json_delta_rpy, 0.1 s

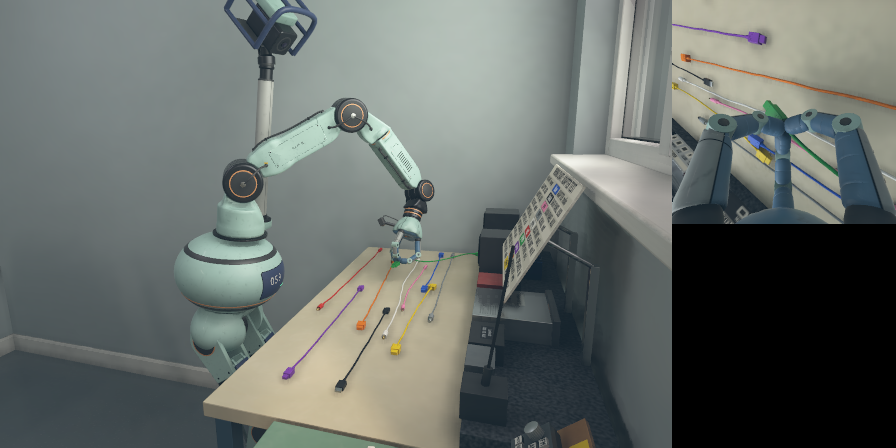R 420 163 59, -16 -54 -82, 27 78 -57, 2, tips 0 -8 130, 9 4 131, -9 3 132. Base. Camera 693 -1206 487, -32 92 -21, 95 32 -3

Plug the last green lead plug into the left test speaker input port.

{"arm": {"position": {"x": 8.7, "y": 17.6, "z": 6.6}, "rotation": {"roll": -0.4, "pitch": 0.2, "yaw": 6.0}, "grip": 0.00, "middle": {"middle_x": 1.0, "middle_y": -1.0, "middle_z": -1.0}}}
